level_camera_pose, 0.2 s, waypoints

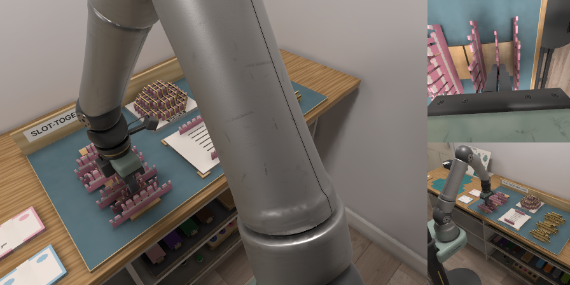R -232 529 427, 0 100 0, 66 0 -75, 2. Base. Camera 600, -5 69 72, 100 8 0
R442632357500600500566500425002 B500500500

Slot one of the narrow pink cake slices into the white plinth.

R442629357500600500566500425000
